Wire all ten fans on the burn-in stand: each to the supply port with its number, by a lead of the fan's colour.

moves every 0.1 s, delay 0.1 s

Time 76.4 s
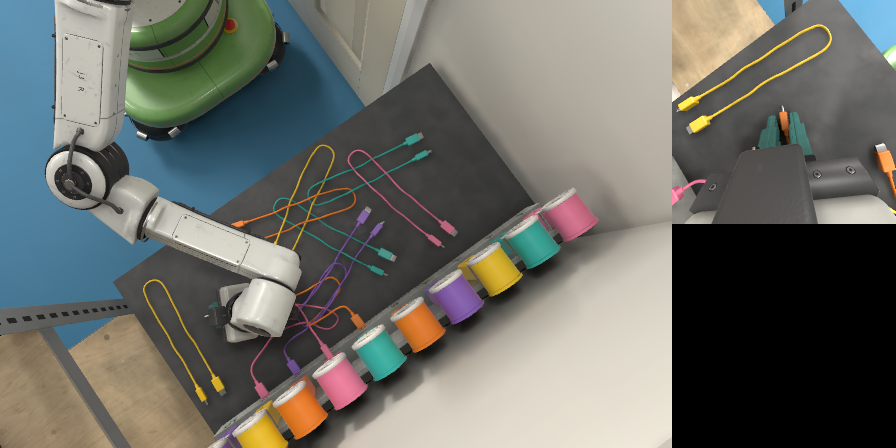C584 R442782236451587492483500599017e404721293

hold
R502491500e498494497
R506476500499498500500e497489494
R508472499500493500500e497488494
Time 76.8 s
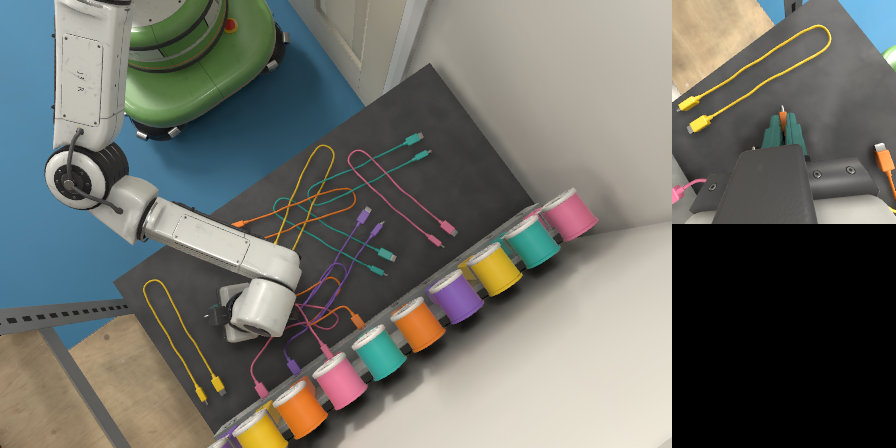C584 R442781236451587492483500599009e404721293

R508481496500486500500e495489496
R508490495500482500500e493490497
R509493495500481500500
R509494494500481500500
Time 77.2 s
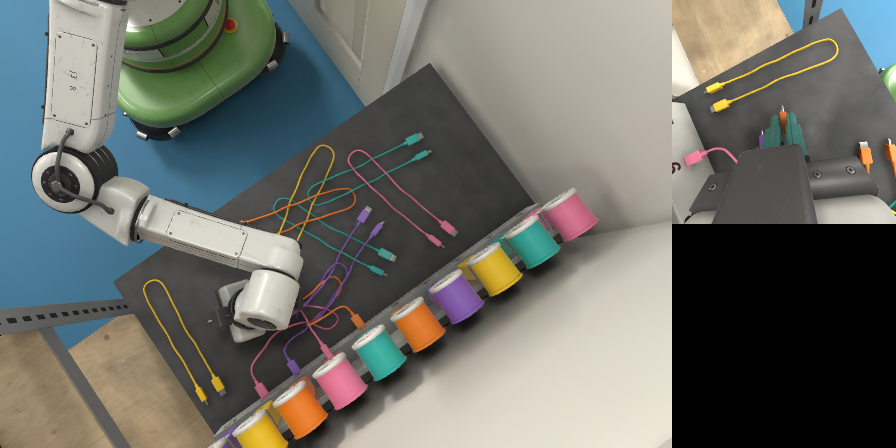C584 R446773234453587482465500594009e402716291

R509494494500481500500
R509494494500480500500
R509494495500480500500e491488498
R509494495500481500500
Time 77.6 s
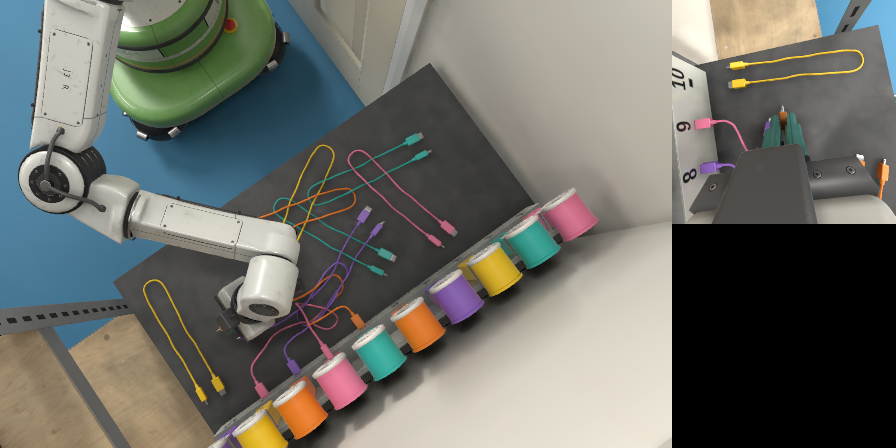C584 R450770232460586470440500580009e399713291

R509493494500481499500
R510494495501481499500
R510494495500481500500e492490499
R510494495500481500500e491488499
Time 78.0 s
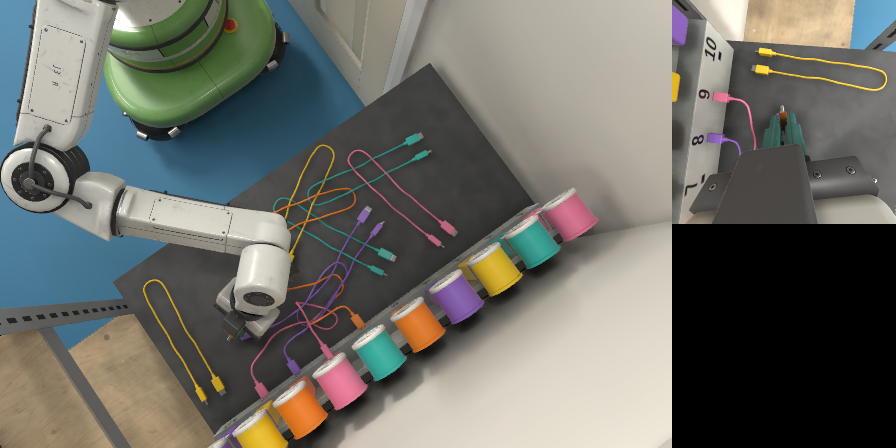C584 R454767229471587460419500559009e395708290

R509493495500481500500e491489500
R510494495500481500500e492490500
R510494495500481500500e492490500
R510494496500481499500e491490501
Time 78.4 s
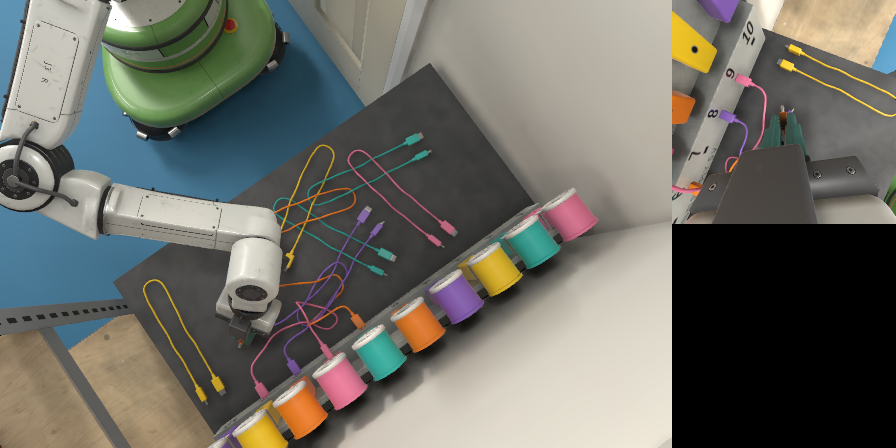C584 R458765228481587454407500537009e391703290

R510494496500481499500
R510494496500480500500
R509494496500480500500
R509493496500481500500
